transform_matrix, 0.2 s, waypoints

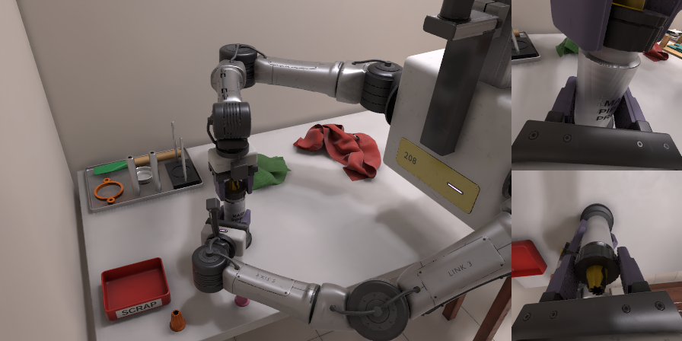R 453 -217 162, 0 0 -100, -100 8 0, 53. L 453 -217 79, -67 -74 -6, -74 67 0, 49. Base. Camera 756 454 742, -38 -72 -58, -88 47 1
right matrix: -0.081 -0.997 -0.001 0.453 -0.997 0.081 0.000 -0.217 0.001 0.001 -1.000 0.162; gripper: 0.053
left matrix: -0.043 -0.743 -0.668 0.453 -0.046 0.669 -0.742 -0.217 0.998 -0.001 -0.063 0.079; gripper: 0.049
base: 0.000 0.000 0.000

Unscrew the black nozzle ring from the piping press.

right matrix: 0.407 -0.913 -0.001 0.453 -0.913 -0.407 0.003 -0.216 -0.004 0.000 -1.000 0.162; gripper: 0.042
left matrix: -0.047 -0.742 -0.668 0.453 -0.048 0.670 -0.741 -0.218 0.998 -0.003 -0.067 0.080; gripper: 0.038
